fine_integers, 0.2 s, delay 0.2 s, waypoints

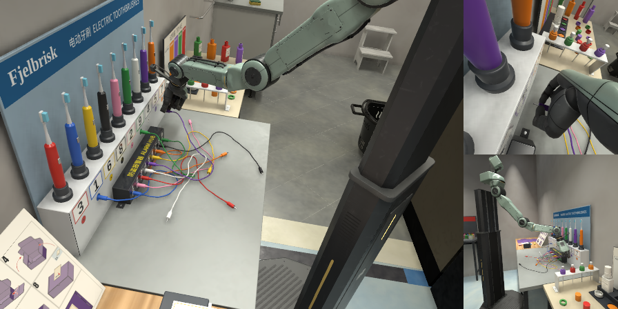R 751 143 92, 6 40 -91, 54 -78 -31, 0, tips 23 43 128, 25 69 130, 8 54 75, -13 52 68. Base. Camera -314 815 844, 55 -58 -60, -66 -75 11
75112,14343,9221,-26456,-7552,-2424,0,2298,4307,12849,2478,6856,13016,822,5404,7549,-1331,5181,6759,0,0,0

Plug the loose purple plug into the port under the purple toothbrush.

76583,15713,9221,-26475,-7671,-2290,0,2312,4792,12660,2548,6387,12756,825,5407,7540,-1329,5109,6761,86,4,6
